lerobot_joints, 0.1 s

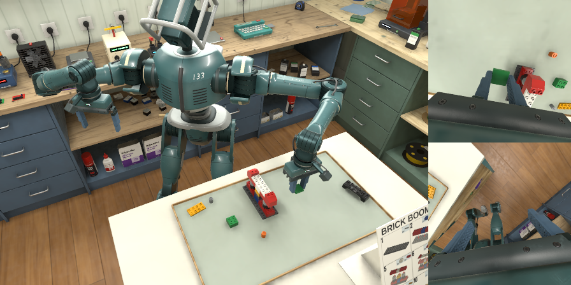R joints 98 57 -64 120 -69 115 -111, 345 -234 286, 0 0 -100, 0 -100 0, 110. L joints 102 88 -101 110 -90 91 55, 366 447 127, 1 1 -100, 55 -84 0, 31. Torso joints 381. Base. Camera 1065 306 958, -71 -15 -68, -18 98 -2
{"right_j1.pos": 97.6, "right_j2.pos": 56.7, "right_j3.pos": -64.0, "right_j4.pos": 120.1, "right_j5.pos": -68.5, "right_j6.pos": 115.2, "right_j7.pos": -110.7, "right_grip.pos": 100, "left_j1.pos": 102.0, "left_j2.pos": 88.5, "left_j3.pos": -100.7, "left_j4.pos": 110.3, "left_j5.pos": -89.9, "left_j6.pos": 90.7, "left_j7.pos": 54.8, "left_grip.pos": 28, "t1.pos": 381.3, "forward.pos": 0.0, "left.pos": 0.0, "turn_left.pos": 0.0}

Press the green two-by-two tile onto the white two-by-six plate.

{"right_j1.pos": 97.2, "right_j2.pos": 56.8, "right_j3.pos": -63.8, "right_j4.pos": 120.3, "right_j5.pos": -68.8, "right_j6.pos": 115.1, "right_j7.pos": -110.7, "right_grip.pos": 100, "left_j1.pos": 104.6, "left_j2.pos": 85.1, "left_j3.pos": -101.6, "left_j4.pos": 117.7, "left_j5.pos": -87.6, "left_j6.pos": 91.8, "left_j7.pos": 66.0, "left_grip.pos": 20, "t1.pos": 383.2, "forward.pos": 0.0, "left.pos": 0.0, "turn_left.pos": 0.0}
